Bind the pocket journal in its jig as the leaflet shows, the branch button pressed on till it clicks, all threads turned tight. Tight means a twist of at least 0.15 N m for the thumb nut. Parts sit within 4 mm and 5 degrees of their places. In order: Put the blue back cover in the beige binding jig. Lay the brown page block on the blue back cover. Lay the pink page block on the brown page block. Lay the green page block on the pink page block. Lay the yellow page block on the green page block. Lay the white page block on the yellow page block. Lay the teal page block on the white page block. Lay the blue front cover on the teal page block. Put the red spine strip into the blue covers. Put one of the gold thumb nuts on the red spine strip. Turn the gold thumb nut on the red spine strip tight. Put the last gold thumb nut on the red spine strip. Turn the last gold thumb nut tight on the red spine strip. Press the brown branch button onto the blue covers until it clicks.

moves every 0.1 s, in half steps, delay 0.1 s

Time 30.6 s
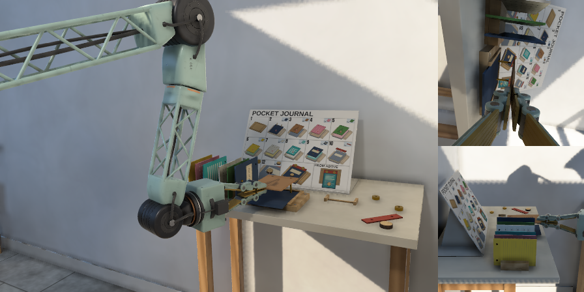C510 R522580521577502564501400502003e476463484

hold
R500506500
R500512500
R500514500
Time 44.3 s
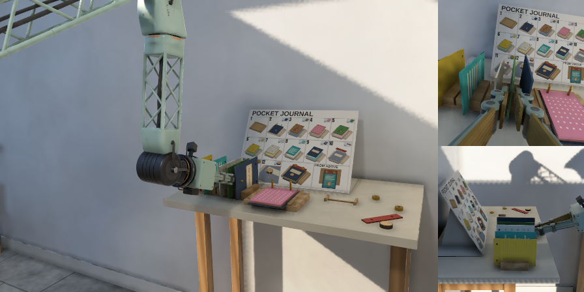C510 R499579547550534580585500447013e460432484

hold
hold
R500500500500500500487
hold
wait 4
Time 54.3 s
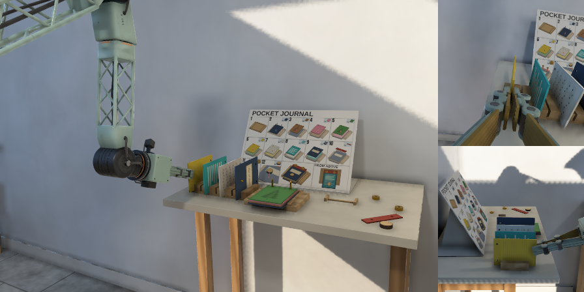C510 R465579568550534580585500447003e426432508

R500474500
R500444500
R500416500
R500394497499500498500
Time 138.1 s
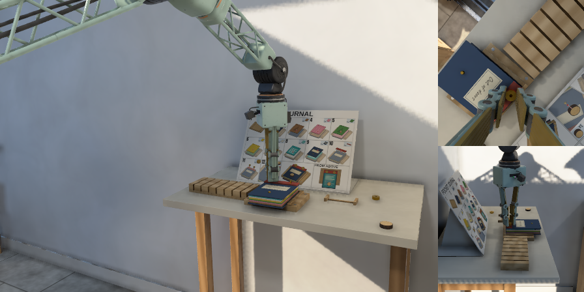C510 R537579556500600500502500600021e464437483

R500500500500582500500
R500500500500582500500
R500500500500582500500
R500500500500582500500
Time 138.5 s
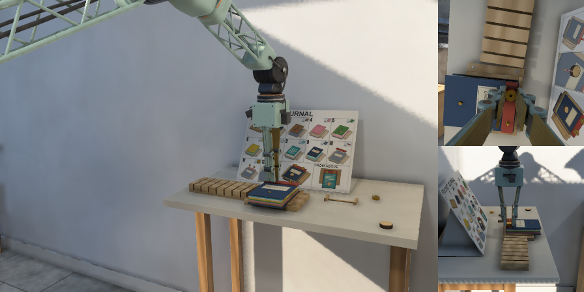C510 R537579556500600500558500581021e464437483

R500500500500582500500
R500500500500582500500
R500500500500582500500
R500500500500582500500
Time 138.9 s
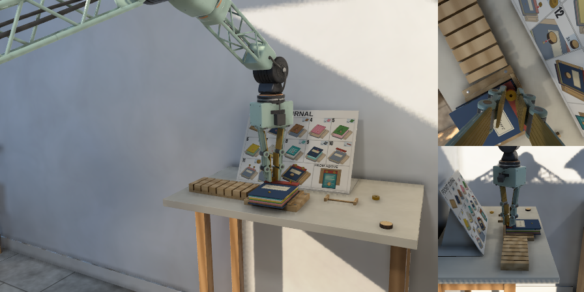C510 R537579556500600500594500533021e464437483

R500500500500582500500
R500500500500582500500
R500500500500582500500
R500500500500580500500
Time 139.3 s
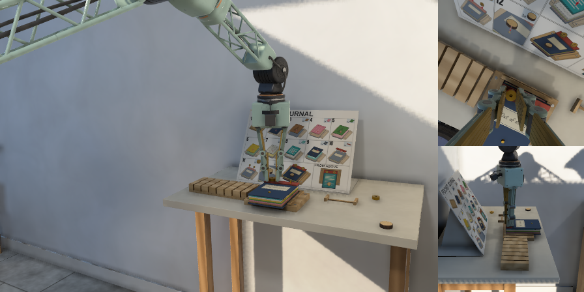C510 R537579556500600500596500473021e464437483

R500500500500580500500
R500500500500582500500
R500500500500582500500
R500500500500582500500
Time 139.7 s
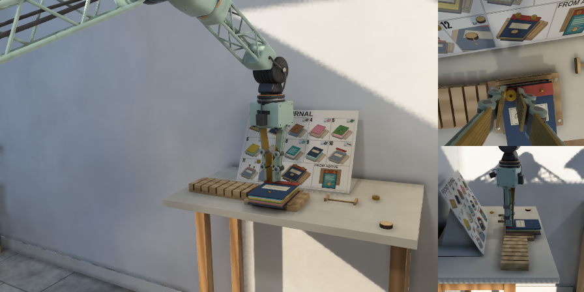C510 R537579556500600500559500419021e464437483

R500500500500582500500
R500500500500582500500
R500500500500582500500
R500500500500582500500
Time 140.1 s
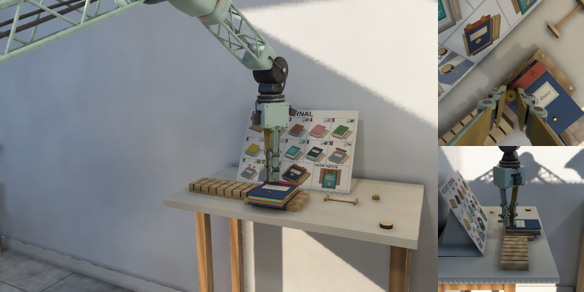C510 R537579556500600500502500400021e464436483

R500500500500582500500
R500500500500582500500
R500500500500582500500
R500500500500582500500
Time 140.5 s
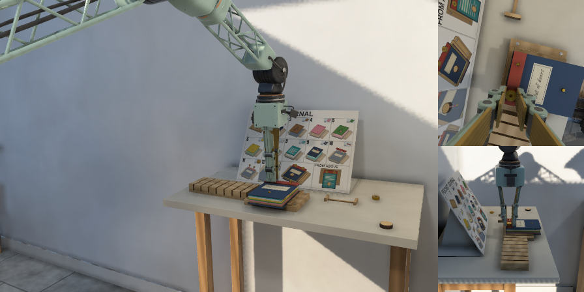C510 R537579556500600500451500413021e464436483

R500500500500580500500
R500500500500582500500
R500500500500582500500
R500500500500582500500
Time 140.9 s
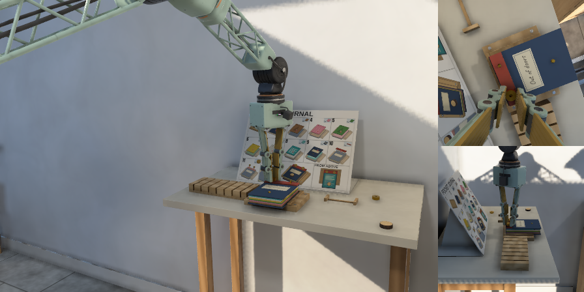C510 R537579556500600500410500456021e464437483

R500500500500582500500
R500500500500582500500
R500500500500582500500
R500500500500582500500
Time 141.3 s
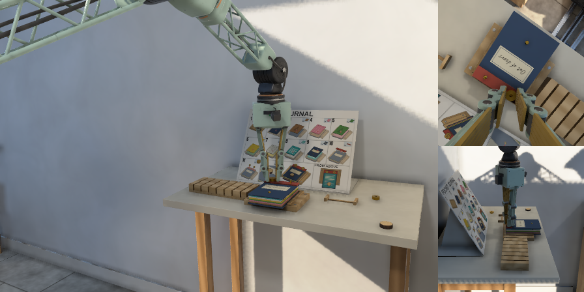C510 R537579556500600500401500514021e464437483

R500500500500568500500
R500500500500536500500
R498500501500512500500
hold
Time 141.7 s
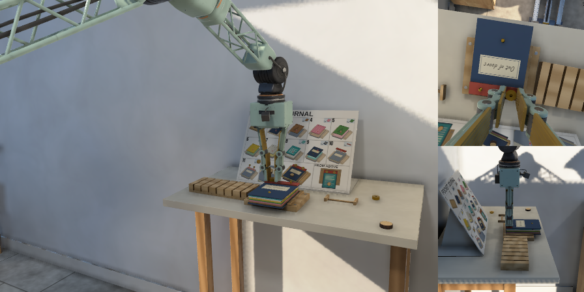C510 R537579556500600500413500550022e464437483

hold
R500500500500500500510
R500500500500500500508
hold
hold
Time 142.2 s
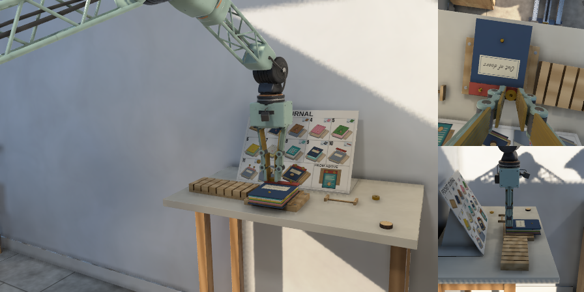C510 R537579556500600500414500550028e464437483

R500500500500496500500
R500500500500470500500
R500500500500438500500
R500500500500420500500
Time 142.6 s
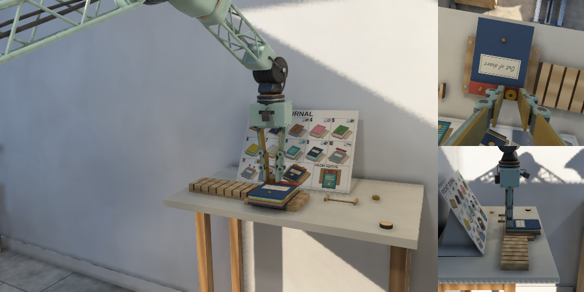C510 R537579556500600500410500543030e464437483

R500500500500418500500
R500500500500418500500
R500500500500418500500
R500500500500418500500
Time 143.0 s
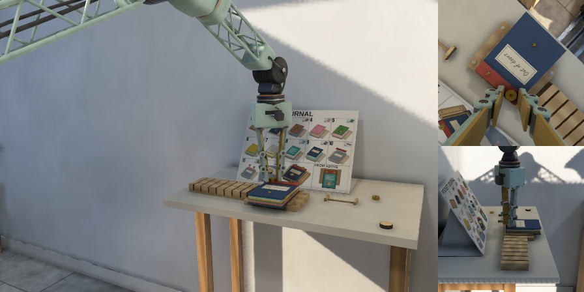C510 R537579556500600500401500485030e464437483

R500500500500418500500
R500500500500418500500
R500500500500418500500
R500500500500418500500
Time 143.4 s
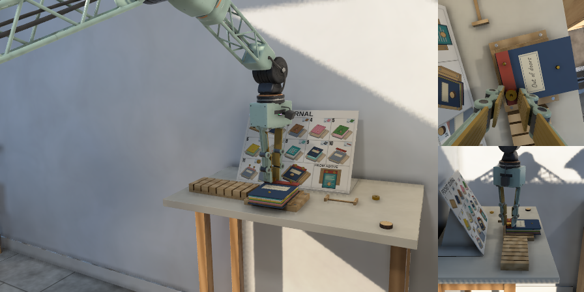C510 R537579556500600500427500431030e464436483

R500500500500418500500
R500500500500418500500
R500500500498418501500
R500500500498418501500
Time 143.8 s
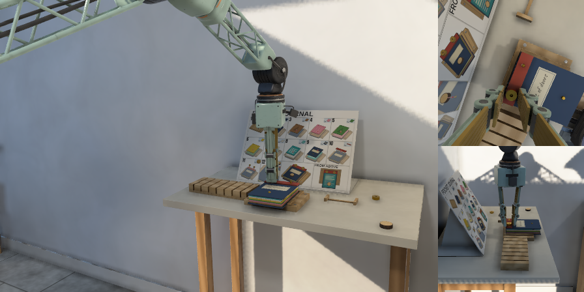C510 R537579556500600500480500402030e464436483

R500500500500418500500
R500500500500426500500
R500500500500456500500
R500502500500484500500
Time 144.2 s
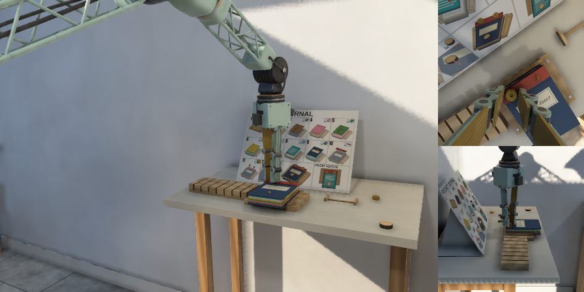C510 R537579556500600500537500407030e464437483

hold
R500498500500502500470
hold
hold
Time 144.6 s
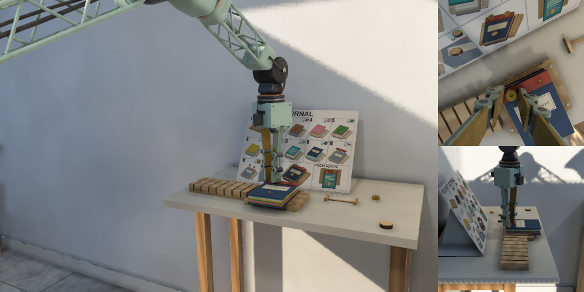C510 R537579556500600500544500410030e464437483

hold
R500500500500508500500
R500500500500538500500
R500500500500566500500
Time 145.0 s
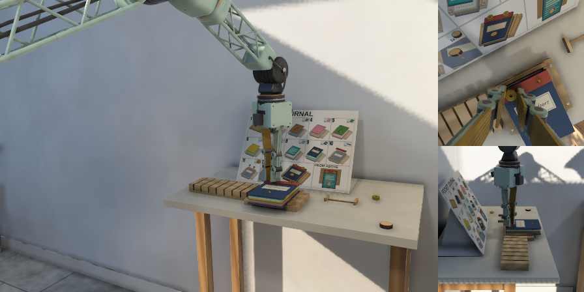C510 R537579556500600500542500409022e464437483

R500500500500560500500
R500500500500530500500
hold
hold
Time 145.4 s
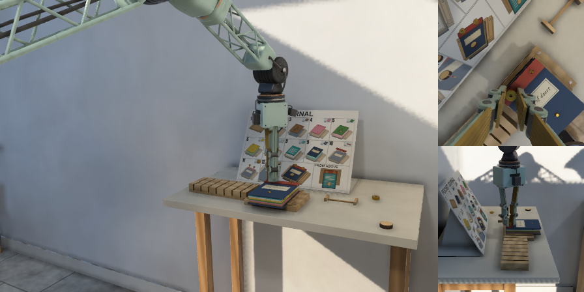C510 R537579556500600500507500400021e464437483

R500500500500534500500
R500500500500568500500
R500500500500564500500
R500500500500532500500
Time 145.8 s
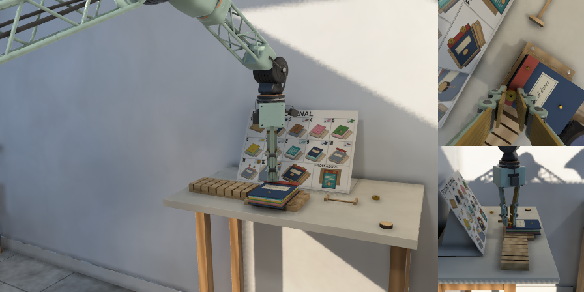C510 R537579556500600500483500401021e464437483

R500500500500510500500
hold
hold
R500500500502518499500
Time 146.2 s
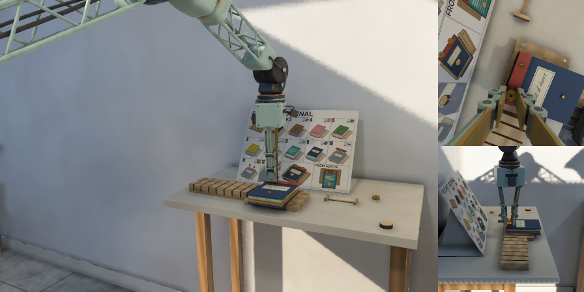C510 R537579556500600500470500405021e464437483

R500500500502530499500
R500500500500524500500
hold
hold
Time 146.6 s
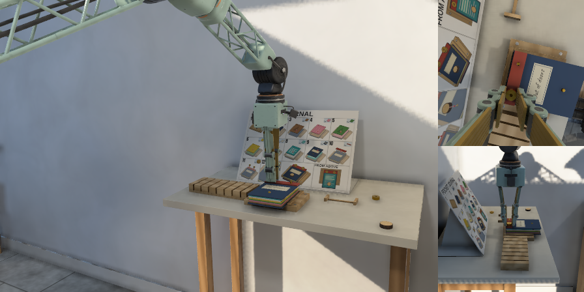C510 R537579556500600500457500410022e464436483

R500500500500500500511
hold
hold
hold
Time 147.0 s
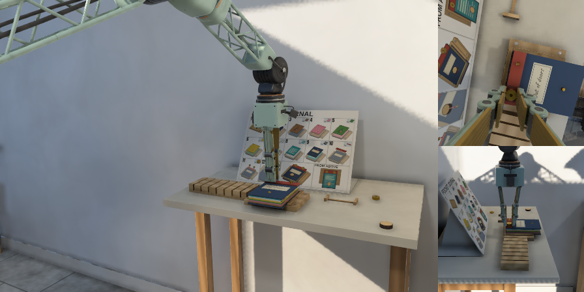C510 R537579556500600500456500410027e464437483

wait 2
R500498500
R501486502
R507472499502498499500
R527464492501490494500
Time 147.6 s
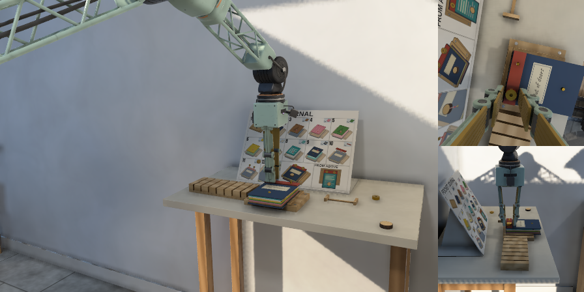C510 R537578556500600500456500410033e464436483

R555468482500480487509
R589486473501468479500
R614504466503458472500
R627516464502452468500
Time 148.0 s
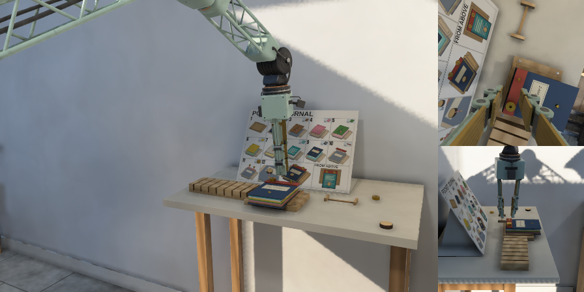C510 R548572553508600501469503405041e465433480

R630516464503452465500
R630514464503452465500
R630516461504452463500
R628518462504452463500
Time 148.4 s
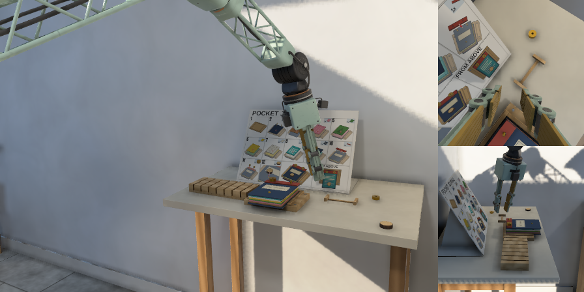C510 R575575545527596509505507400042e473435472

R624516463504452463500
R609514467502458468500
R593512472503466472500
R574508480504474476500
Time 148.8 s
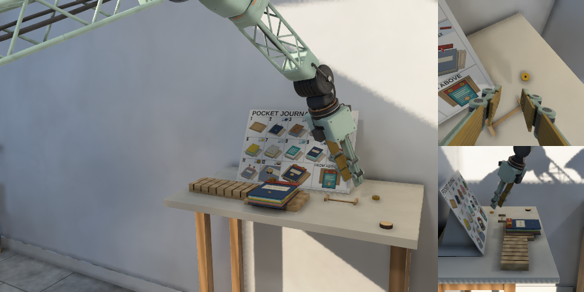C510 R600579538542588522539504408042e483440463

R555508482504480482500
R534504488503488488500
R516500495
hold
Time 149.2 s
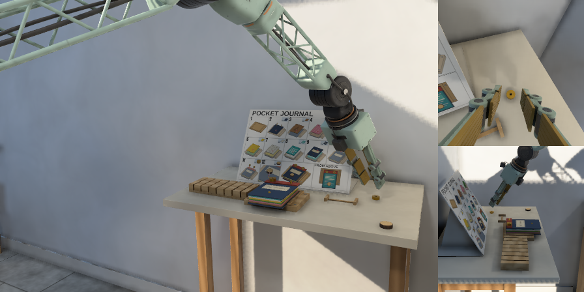C510 R612580534547583530553500415042e488444458

hold
R506514508502500499494
R516530513
R521546517
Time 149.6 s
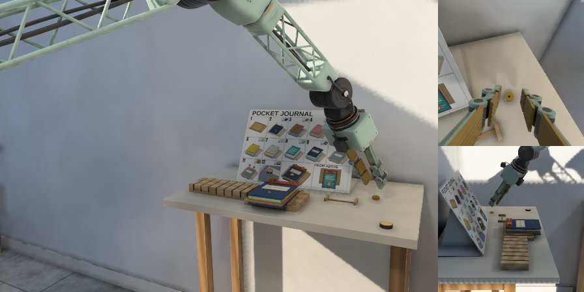C510 R613580534549582531553500415042e489445458

R518548514
R513538510
R507526505
hold
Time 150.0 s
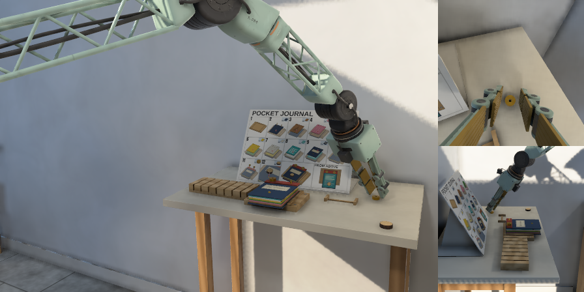C510 R617590537548582530553500415036e492456460

R500502500
hold
hold
R500500500500500500464
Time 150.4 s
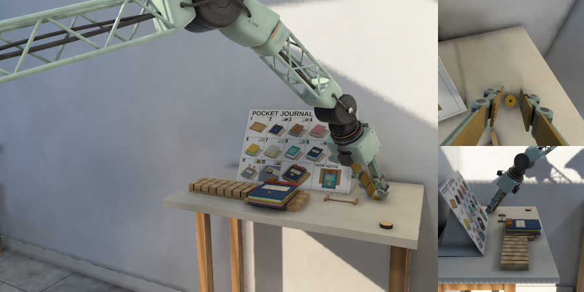C510 R617591537549582531553500415036e492457460

hold
hold
hold
hold
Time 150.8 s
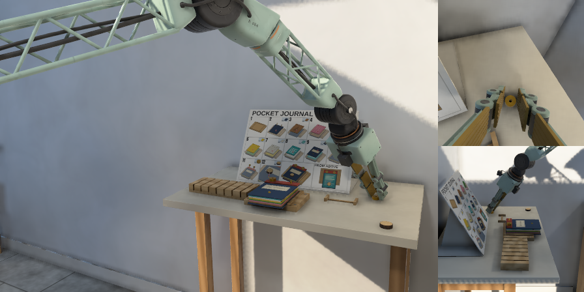C510 R617591537549582531553500415021e492457460

hold
R499492498
R499476498
R491456502498496501500
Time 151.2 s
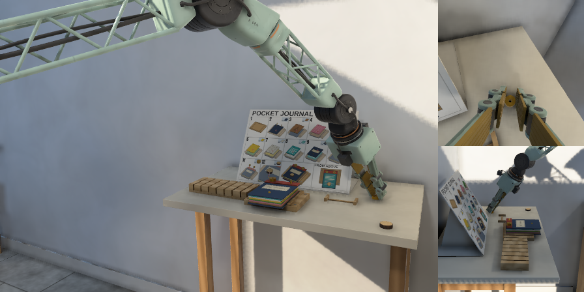C510 R617590537549582531553500415020e492456460

R478438505495490504500
R457438506491478505500
R431454509488466507500
R416474513487460510500
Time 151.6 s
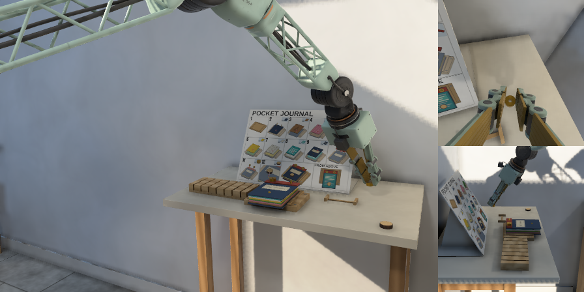C510 R610578538545583533562497422020e489446458

R410482515489456511500
R407484515491452512500
R407486515494450512500
R404486514499450511500
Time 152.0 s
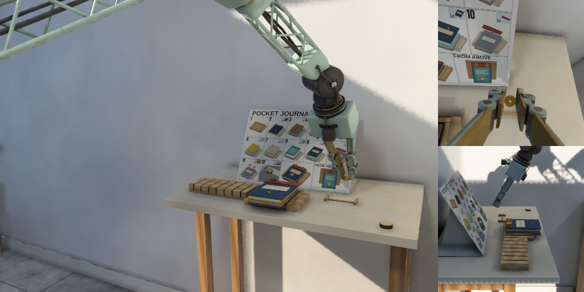C510 R591574541530587538583495445020e484435457

R403484516500450510500
R403486516506448508500
R406486516511448507500
R407486515513450507500
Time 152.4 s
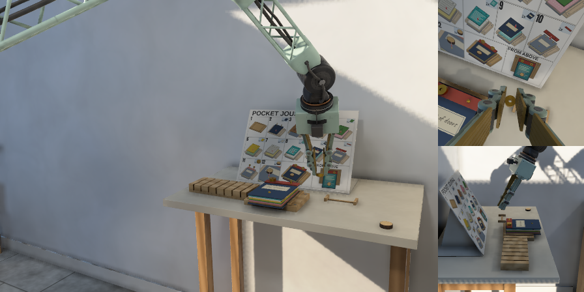C510 R571571544514588546597497477020e480427455

R409490514515452506500
R416494513515456503500
R441502509512468503500
R469508506508482504500
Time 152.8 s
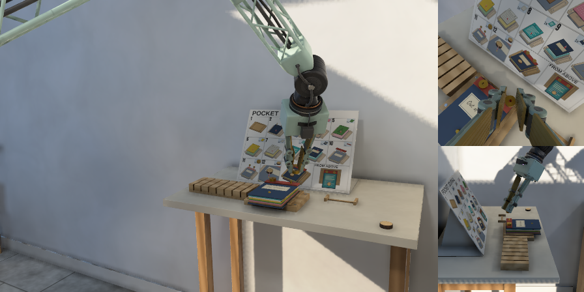C510 R553569547498583556600498507020e479422453

R490510500
R497506500
hold
hold
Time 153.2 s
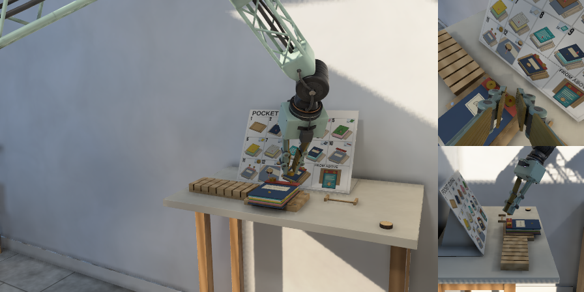C510 R551571547493582557599500512020e481424452

R500510500
R502520499
R502526499
R502522499
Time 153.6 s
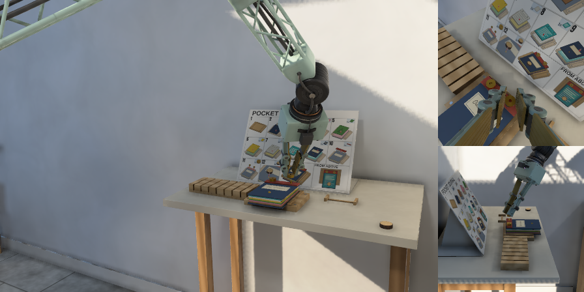C510 R551573547493582557599500512020e481425453

R500516500
R500514500
hold
hold
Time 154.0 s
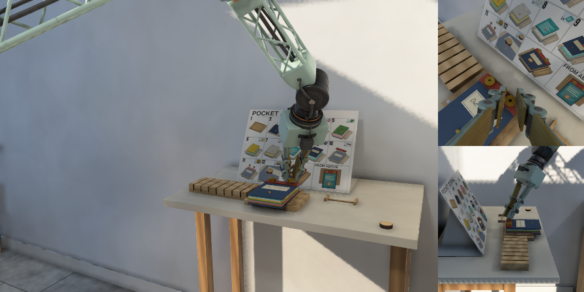C510 R551576547493582557599499512020e482428453

R500502500
hold
R500502500500500500511
hold
hold
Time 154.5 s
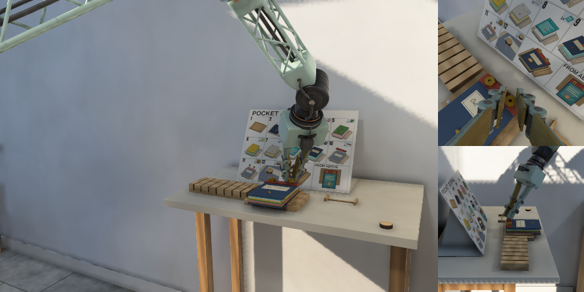C510 R551577547493582557599500512024e482428453

hold
R500498500
R500492500499498498500
R500486500498492497500
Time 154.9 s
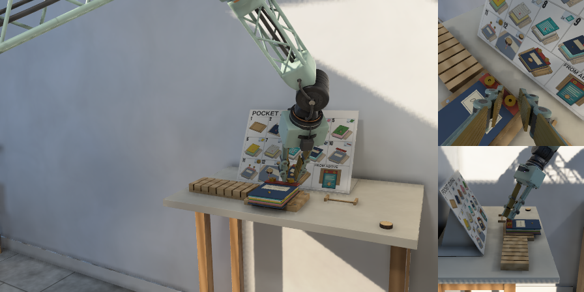C510 R551577547493582557599499512032e482428453

R498484501494478492500
R500488500489460486500
R498494501482442481500
R500498500479428476500
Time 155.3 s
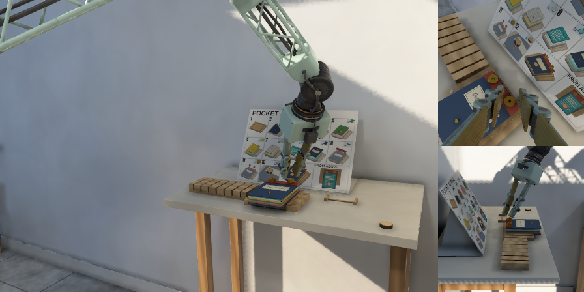C510 R551574547489585551594493533032e482428454

R501502502476420473500
R498504501476416470500
R500504503475414469500
R501504502474414467500
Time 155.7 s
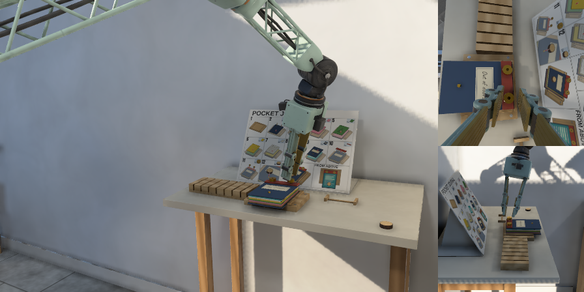C510 R551574547483594528558486580032e481436462

R501504502475418469500
R498504501476426470500
R500508500480440475500
R500514503485458481500
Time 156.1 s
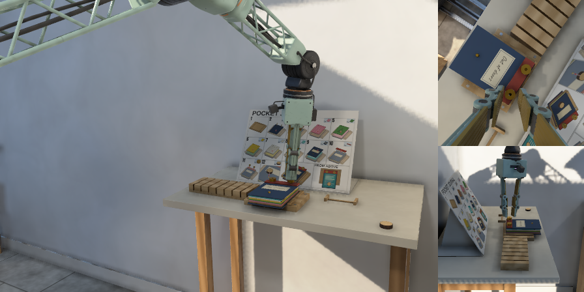C510 R551575547496600505498495600032e474439475

R500518500490476490500
R498516501493490495468
hold
hold
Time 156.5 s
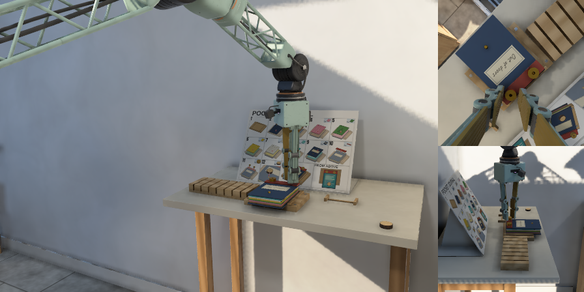C510 R551578547500600500487500599029e472441477

hold
hold
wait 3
R500500500502536499500
R500500500502570499500
